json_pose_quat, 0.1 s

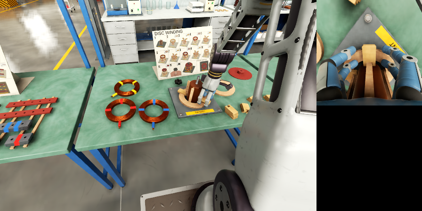R 752 -162 893, 0 0 -100, -71 71 0, 57, tips 19 -37 146, 18 36 146, -18 37 146, -18 -37 146. Base. Camera 294 176 1374, 68 -12 -72, -17 -99 0
{"arm": {"position": [0.752, -0.162, 0.893], "rotation": [0.001, 0.382, -0.924, 0.000], "gripper": 0.057, "thumb": [0.019, -0.037, 0.146], "index": [0.018, 0.036, 0.146], "middle": [-0.018, 0.037, 0.146], "ring": [-0.018, -0.037, 0.146]}, "base": [0.000, 0.000, 0.000]}

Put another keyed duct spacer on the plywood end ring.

{"arm": {"position": [0.751, -0.162, 0.893], "gripper": 0.070, "thumb": [0.019, -0.043, 0.147], "index": [0.018, 0.043, 0.147], "middle": [-0.018, 0.043, 0.147], "ring": [-0.018, -0.043, 0.147]}}
